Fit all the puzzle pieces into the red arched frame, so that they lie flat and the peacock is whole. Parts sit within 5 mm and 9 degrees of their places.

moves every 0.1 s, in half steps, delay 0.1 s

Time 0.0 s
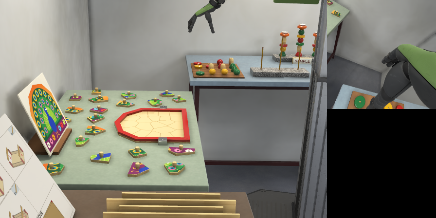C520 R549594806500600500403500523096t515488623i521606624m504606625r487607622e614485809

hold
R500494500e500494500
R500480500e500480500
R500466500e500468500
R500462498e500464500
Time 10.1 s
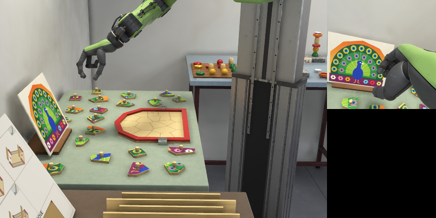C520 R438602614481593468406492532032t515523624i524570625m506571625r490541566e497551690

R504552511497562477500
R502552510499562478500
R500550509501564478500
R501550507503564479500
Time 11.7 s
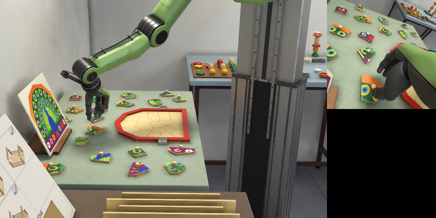C520 R439639619485599505543502590035t515522624i524572625m506571625r490540566e492565631

R500516500498500499500t500504500i500498500m500497500
R498530499496500498500t500506500i500495500m500495500
R498534499496500498500t500506500m500495500
R498532499496502500500t500505500i500495500m500495500
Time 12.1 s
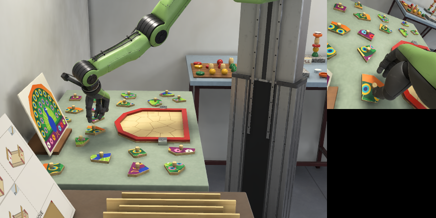C520 R439643619485599504544503590030t515524624i524570625m506569625r490540566e491564629

R498528499496502500500t500504500i500495500m500495500
R498520499t500504500i500495500m500495500
R500510500498500499500t500504500i500495500m500495500
R500506500t500505500i500495500m500495500
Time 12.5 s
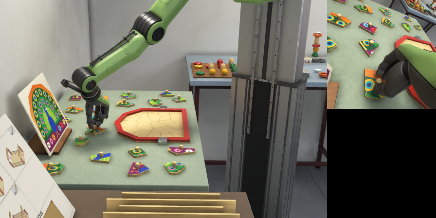C520 R438649619486599501545506589018t515530625i524563625m506562625r490540566e489562624

Rt500505500i500495500m500495500
Rt500505500i500495500m500495500
Rt500505500i500495500m500495500
Rt499500500i500499500m500494500
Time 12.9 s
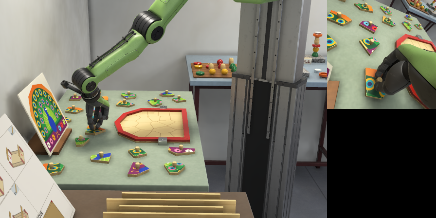C520 R438649619486599500545506589007t515535625i524558626m506557626r490540566e489561624

Rt500504499i499497499m500498499
R500498500t500509497i499496498m500498498r500500497
R500488500503500499500t500508497i499497498m500500498
R500476500504500500500t500506498i500498499r500500497
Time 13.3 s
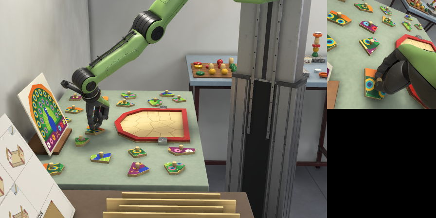C520 R438649619486599500545506589005t515535625i524557626m506555626r490540565e489561624

R501460498506500501500i499497499m500498498r500500497
R503452499506498501500t501505499m500497499
R504454500503490497500i499496499r500501498
R510466502501482494500t501506498m500497499r500501498
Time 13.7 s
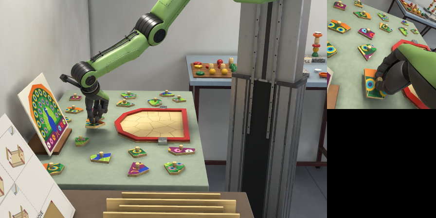C520 R438642619486599504544503590005t515537624i524557625m506556625r490540561e491564629

R517480501499472488500t501507498i499495499r500501498
R523492502497462483500r500501498
R527498504493452481500r500501498
R531500503490444482500
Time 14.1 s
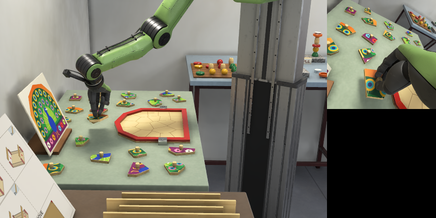C520 R442637619493600501525501597004t515537624i524557626m506555625r490542559e495568636

R531500503489440486500
R530500503490440489500
R530502503488438492500
R529502500487436494500
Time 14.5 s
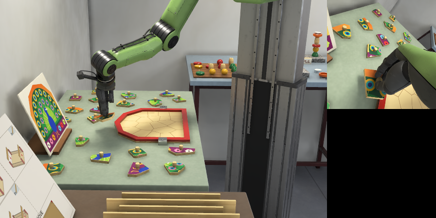C520 R449636620506600493482508598004t515537624i524557626m506555625r490542558e503572649

R529502500488436497500
R529500500489436499500
R529500500490434502500
R529500500489434504500
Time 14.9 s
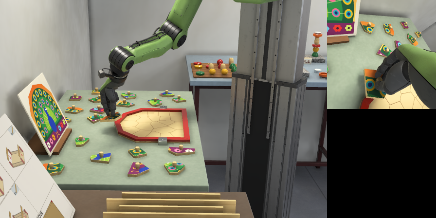C520 R455637620512599490439516578004t515537624i524557626m506555625r490542558e511573663

R529502500491434505500
R529502498493434506500
R529500498495434506500
R531500499496434509500
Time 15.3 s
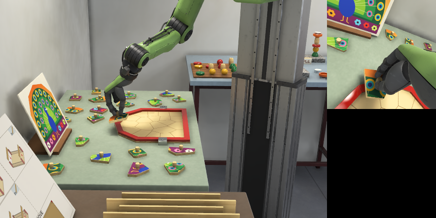C520 R461637620514599490409517538004t515537624i524557626m506555625r490542558e517570678

R531502499495434511500
R529502500494438513500
R529500500494442513500
R526502501494448513500
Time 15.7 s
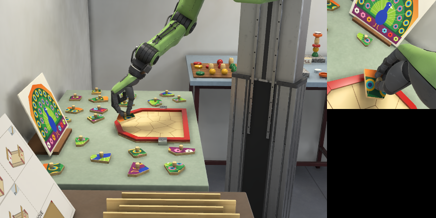C520 R467637620510599494401510489004t515537624i524557626m506555625r490542558e521565689

R522508501495458511500
R517516501496468509500
R511524501498482505500
R504528500499494502500t502507498i499495498
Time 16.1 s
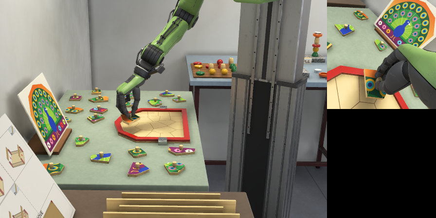C520 R472638620504600493409501458004t515537624i524557626m506555625r490542558e524561695

R501526498500498500500
R500520500
hold
R500502500
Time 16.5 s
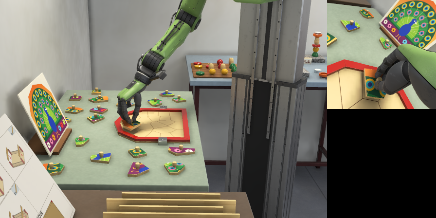C520 R472644620504600493411500454004t516537624i524557626m506555625r490542558e526563693

hold
hold
R499504502495506498500
R498508504489510495500
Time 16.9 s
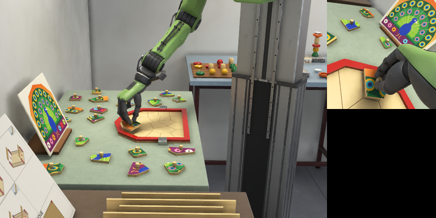C520 R472644620504600492411500455004t516537624i524557626m506555625r490542558e526563693

R498510504491508496500
R499510502
R498508499
R498508499
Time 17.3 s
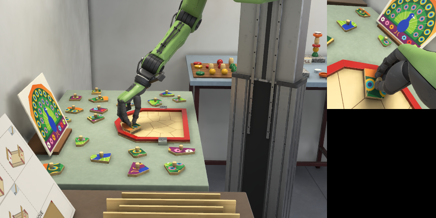C520 R472646621506599487409500459004t516537624i524557626m506555625r490542558e526564693

R498508499
R498506499
R498504499
R500504500
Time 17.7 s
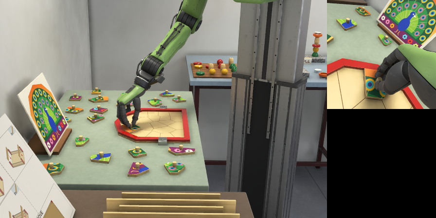C520 R472648621505599487409500459004t516537624i524557626m506555625r490542558e527564692

R500502500500500500500
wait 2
R500502500t501503499i499498499m500499500
Rt499500500i500499500m500499500
Rt500498500i500502500m500502500
R500500500t500497500i500503500m500503500
R500492500t500496500i500504500m500505500
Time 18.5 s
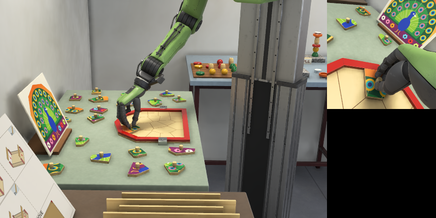C520 R472648621505599487409499459006t515535625i524558626m506556625r490542558e527565691

R502480501t500493500i500508500m500509500r500499502
R501470503t500488500i500512500m500514500r500499505
R497466507501498503500m500511500r500499505
R489474524503494503500t500494500r500499505
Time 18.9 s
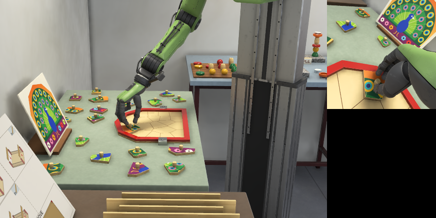C520 R472644621505599487409499459023t515528625i524566626m506565625r490541560e525563694

R480484544506488507500r500499504
R469494572509482509500
R458498591512476508500
R452500606515474507500
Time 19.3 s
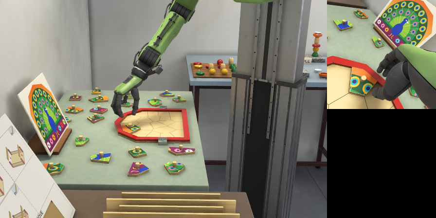C520 R467641630502600492413498452035t515522625i524572626m506572625r490540565e518554701

R447500612515474505500
R446500614514478502500
R447500612511482501500
R448500615509488500500
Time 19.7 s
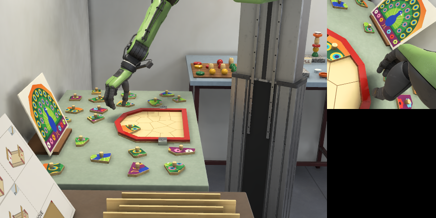C520 R456641655499600502423500436035t515522625i524572626m506572625r490540566e505537708

R447500616
R447500616502504501500
R447500616501512503500
R449500611501520507500
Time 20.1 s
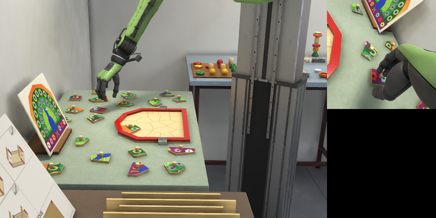C520 R445641680499600506426503433035t515522625i524572626m506572625r490540566e500531708

R452502606500524509500
R462502588500524509500
R471500568500522509500
R481502542499514506500
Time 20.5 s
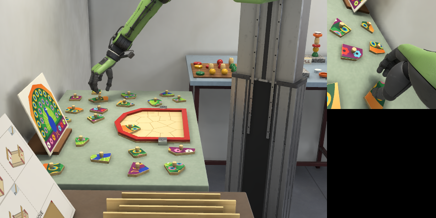C520 R434640702495600506416499445035t515522625i524572626m506572625r490540566e501537705

R491502520500508504500
R497500507
R499500502
hold
